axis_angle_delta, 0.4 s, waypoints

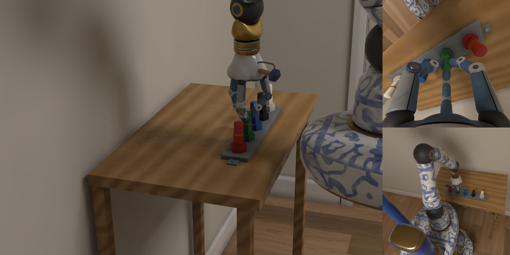R 376 -39 79, 0 -1 -100, 88 48 -1, 14, tips 0 -15 145, 13 7 145, -13 8 145. Base. Camera -13 1306 625, 34 -86 -38, -93 -35 -3

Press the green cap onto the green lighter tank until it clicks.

position: 0.0 0.0 -1.1; rotation: 0.24 -0.84 -0.49 0.1; gripper: 1.3; thumb: 0.0 2.2 -1.3; index: -3.0 -1.6 -2.2; middle: 2.8 -1.7 -2.2
base: 0.0 0.0 0.0
